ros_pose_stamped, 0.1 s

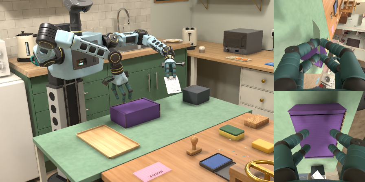R 461 -70 137, 3 20 -98, -97 25 3, 40, tips 19 -28 131, 19 28 132, -19 28 131, -19 -28 131. L 508 280 162, 55 -69 -46, 30 -35 89, 0, tips 19 6 130, 19 -5 130, -19 -5 130, -19 7 130. Base. Camera 1486 -1147 653, -62 72 -31, 76 65 -4
right_pose: {position: {x: 0.4613, y: -0.0703, z: 0.1374}, orientation: {x: -0.607, y: 0.788, z: 0.074, w: 0.073}}
right_gripper: {position: 0.0399}
right_thumb: {thumb_x: 0.0188, thumb_y: -0.0278, thumb_z: 0.1312}
right_index: {index_x: 0.0186, index_y: 0.0283, index_z: 0.1315}
right_middle: {middle_x: -0.0186, middle_y: 0.0279, middle_z: 0.1311}
right_ring: {ring_x: -0.0186, ring_y: -0.0282, ring_z: 0.1311}
left_pose: {position: {x: 0.5077, y: 0.2800, z: 0.1615}, orientation: {x: 0.805, y: 0.289, z: 0.168, w: 0.491}}
left_gripper: {position: 0.0000}
left_thumb: {thumb_x: 0.0186, thumb_y: 0.0063, thumb_z: 0.1298}
left_index: {index_x: 0.0186, index_y: -0.0052, index_z: 0.1296}
left_middle: {middle_x: -0.0186, middle_y: -0.0049, middle_z: 0.1296}
left_ring: {ring_x: -0.0186, ring_y: 0.0065, ring_z: 0.1304}
base: {forward: 0.0000, left: 0.0000, turn_left: 0.000}

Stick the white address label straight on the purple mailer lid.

right_pose: {position: {x: 0.4613, y: -0.0703, z: 0.1373}, orientation: {x: -0.607, y: 0.788, z: 0.074, w: 0.073}}
right_middle: {middle_x: -0.0186, middle_y: 0.0280, middle_z: 0.1311}
right_ring: {ring_x: -0.0186, ring_y: -0.0283, ring_z: 0.1311}
left_pose: {position: {x: 0.5031, y: 0.2244, z: 0.1646}, orientation: {x: 0.836, y: 0.196, z: 0.102, w: 0.502}}
left_thumb: {thumb_x: 0.0186, thumb_y: -0.0017, thumb_z: 0.1261}
left_index: {index_x: 0.0186, index_y: 0.0074, index_z: 0.1226}
left_middle: {middle_x: -0.0186, middle_y: 0.0081, middle_z: 0.1229}
left_ring: {ring_x: -0.0186, ring_y: -0.0081, ring_z: 0.1225}
base: {forward: -0.0001, left: 0.0001, turn_left: 0.000}
